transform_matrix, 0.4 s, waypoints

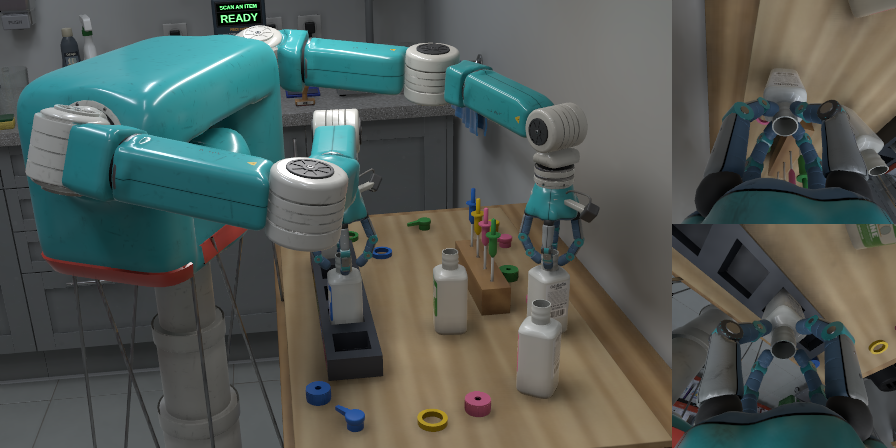R 282 37 152, 0 0 -100, 43 -90 0, 40, tips 0 -26 123, 26 0 123, 0 27 123, -27 0 123. L 590 150 144, 0 0 -100, 0 -100 0, 20, tips 0 18 122, 17 0 122, 0 -15 122, -17 0 122. Base. Camera 744 -1122 730, -35 86 -38, 93 36 -5
right matrix: 0.901 0.435 0.003 0.282 0.435 -0.901 0.002 0.037 0.004 -0.001 -1.000 0.152; gripper: 0.040; thumb: 0.000 -0.026 0.123; index: 0.026 0.000 0.123; middle: 0.000 0.027 0.123; ring: -0.027 0.000 0.123
left matrix: 1.000 0.002 0.004 0.590 0.002 -1.000 -0.004 0.150 0.004 0.004 -1.000 0.144; gripper: 0.020; thumb: 0.000 0.018 0.122; index: 0.017 0.000 0.122; middle: 0.000 -0.015 0.122; ring: -0.017 0.000 0.122
base: 0.000 0.000 0.000

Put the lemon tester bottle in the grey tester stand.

right matrix: 0.900 0.435 0.003 0.284 0.435 -0.900 0.002 0.004 0.003 -0.001 -1.000 0.218; thumb: 0.000 -0.027 0.123
left matrix: 1.000 0.019 0.004 0.576 0.019 -1.000 -0.004 0.145 0.004 0.004 -1.000 0.221; gripper: 0.005; thumb: 0.000 0.002 0.114; index: -0.006 0.000 0.108; middle: 0.000 0.006 0.109; ring: 0.006 0.000 0.108
